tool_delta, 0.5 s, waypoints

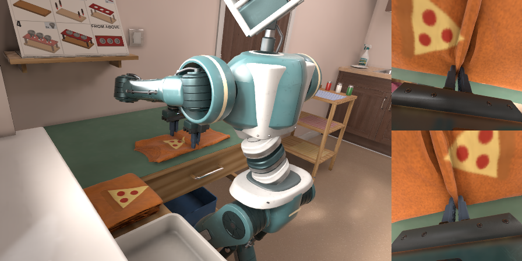R -72 498 1117, 0 100 0, -75 0 -66, 8. L 31 499 1005, -2 100 0, 76 1 65, 7. Base. Camera 516, 3 39 92, 100 -7 0

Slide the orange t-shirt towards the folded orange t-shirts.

R500499308500501500497 L500498308501500500498 B500500500
